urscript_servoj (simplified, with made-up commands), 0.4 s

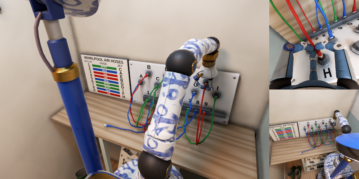R joints 4 27 -3 74 2 70 -43, 603 -58 1150, 15 0 -99, 81 57 12, 4, tips 0 -10 132, 12 4 133, -8 0 133. Torso joints 580. Base. Camera -292 -167 1655, 73 46 -50, 49 -87 -7
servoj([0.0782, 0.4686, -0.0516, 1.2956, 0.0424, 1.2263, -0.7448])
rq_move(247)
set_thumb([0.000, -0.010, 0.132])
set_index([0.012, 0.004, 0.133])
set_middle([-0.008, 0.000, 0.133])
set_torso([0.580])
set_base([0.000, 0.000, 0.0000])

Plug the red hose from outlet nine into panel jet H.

servoj([0.0757, 0.5486, -0.0492, 1.1719, 0.0432, 1.2706, -0.7360])
rq_move(231)
set_thumb([0.000, 0.007, 0.118])
set_index([-0.016, -0.009, 0.108])
set_middle([0.017, -0.010, 0.107])
set_base([0.000, 0.000, 0.0001])
